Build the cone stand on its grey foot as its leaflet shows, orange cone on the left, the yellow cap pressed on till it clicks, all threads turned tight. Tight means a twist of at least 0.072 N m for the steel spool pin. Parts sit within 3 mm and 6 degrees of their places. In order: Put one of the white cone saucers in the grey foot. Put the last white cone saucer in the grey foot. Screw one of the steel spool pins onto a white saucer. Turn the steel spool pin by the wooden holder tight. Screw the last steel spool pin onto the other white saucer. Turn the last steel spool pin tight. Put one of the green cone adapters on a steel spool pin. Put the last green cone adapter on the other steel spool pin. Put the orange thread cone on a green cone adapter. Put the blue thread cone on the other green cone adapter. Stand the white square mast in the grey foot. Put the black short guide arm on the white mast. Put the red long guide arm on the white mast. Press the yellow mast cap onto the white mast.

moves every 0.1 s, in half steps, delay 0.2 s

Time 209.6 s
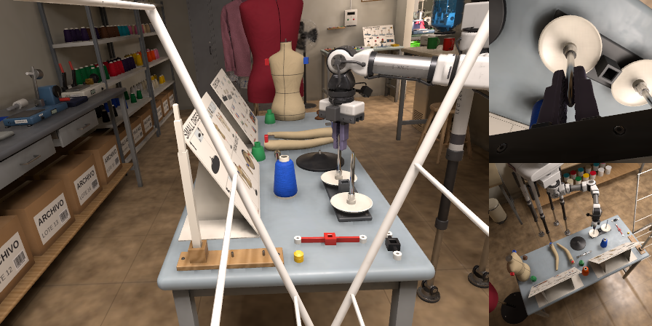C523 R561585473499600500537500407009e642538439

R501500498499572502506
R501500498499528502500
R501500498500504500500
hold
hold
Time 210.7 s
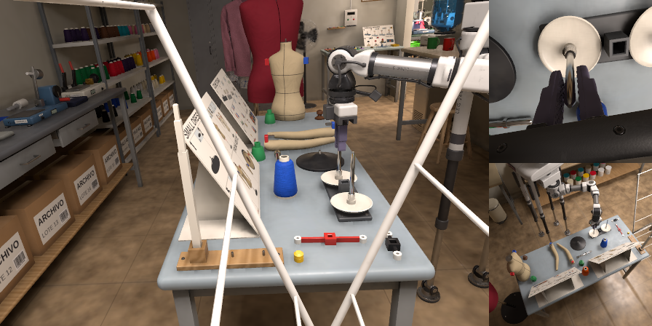C523 R561585473499600500526500403015e642539439

R500498500500382500500
R500500500500382500500e503498499
R500500500500382500500
R498500499502382501500
R498500499502382501500
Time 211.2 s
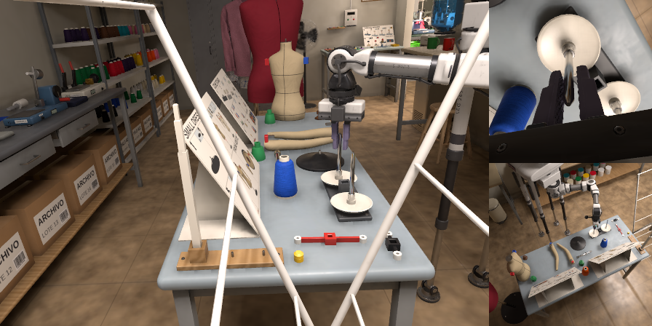C523 R561585473500600499596500473015e642537439

R500502500500380500500
R502500501500380500500
R499498502500382500500
R500500500500382500500
R500500500500382500500
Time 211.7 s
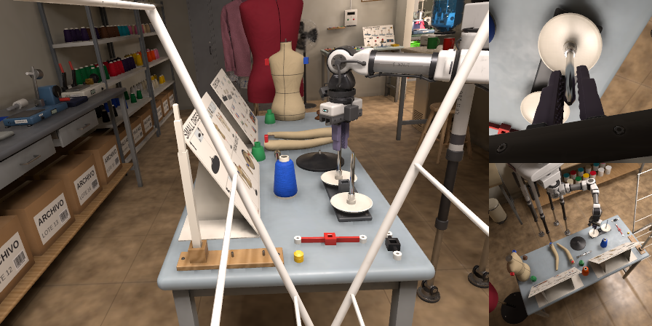C523 R561585473499600499571501570015e643534439

R500500500500382500500e506492499
R500498500502382501500
R500500500500382500500
R500500500500382500500
R500500500500382500500
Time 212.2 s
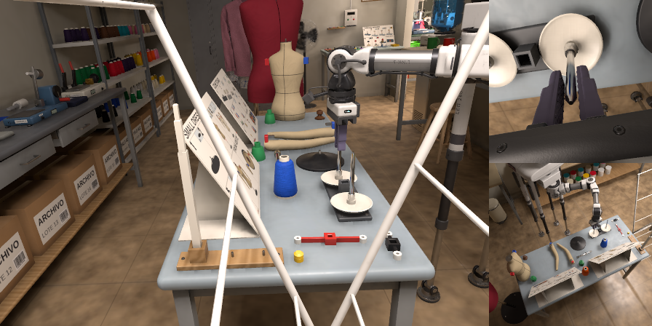C523 R561585473499600500475500597015e643531439

R500500500500382500500
R501500498500382500500
R500500500500382500500
R500500500500382500500e503486502
R500500500500382500500
